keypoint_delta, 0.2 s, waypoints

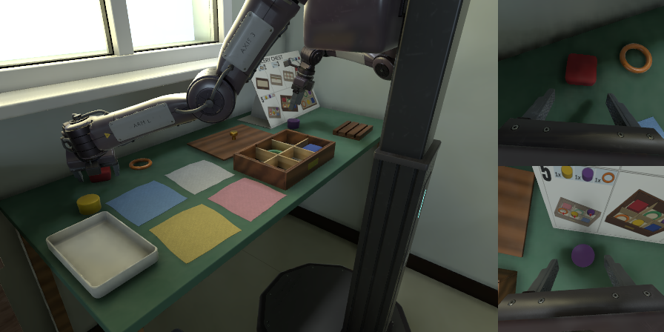R 191 379 1323, -23 97 11, 44 0 90, 75. L -430 438 818, -21 82 54, 93 0 37, 85. Base. Camera 482, 0 45 89, 100 0 0

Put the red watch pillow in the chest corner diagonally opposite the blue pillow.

R500500500 L491510523499500501499499500 B500500500
